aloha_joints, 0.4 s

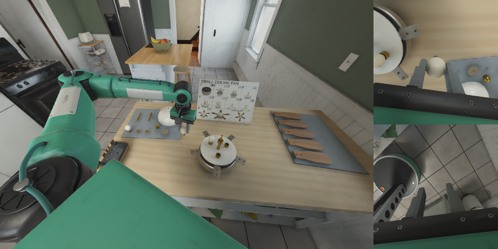R joints 92 122 -79 130 -83 100 10, 241 -563 301, 0 0 -100, -2 -100 0, 38. L joints 93 59 -97 122 89 -86 72, 483 266 217, 0 0 -100, -17 99 0, 34. Torso joints 744. Base. Head 30 45. Camera 123 40 678, 61 35 -71, 50 -87 0
[1.621, 1.034, -1.685, 2.122, 1.554, -1.496, 1.256, 0.31, 1.604, 2.127, -1.379, 2.276, -1.443, 1.743, 0.178, 0.34, 0.744, 0.000, 0.000, 0.000, 0.522, 0.786]

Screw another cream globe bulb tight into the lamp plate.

[1.680, 0.758, -1.662, 2.076, 1.633, -1.511, 2.058, 0.27, 1.604, 2.129, -1.381, 2.278, -1.444, 1.741, 0.177, 0.34, 0.745, 0.000, 0.000, 0.000, 0.522, 0.786]
